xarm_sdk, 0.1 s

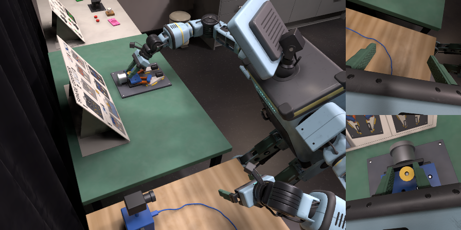R 662 -505 67, 69 9 -72, 14 -99 1, 40. L 414 305 161, 18 -68 -71, -97 -26 0, 110. Base. Camera 740 712 938, -18 -69 -70, -97 24 1
right.set_servo_cartesian([662.2, -505.2, 67.5, 179.0, -44.3, 8.8])
right.set_gripper_position(306)
left.set_servo_cartesian([413.9, 305.0, 160.9, 179.8, -44.6, -74.8])
left.set_gripper_position(850)
base.move(0.0, 0.0, 0.0)

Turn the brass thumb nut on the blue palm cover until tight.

right.set_servo_cartesian([660.8, -503.3, 68.4, 180.9, -44.8, 9.5])
right.set_gripper_position(277)
left.set_servo_cartesian([414.2, 307.3, 160.2, 179.7, -44.8, -74.8])
base.move(0.2, 0.6, 0.1)
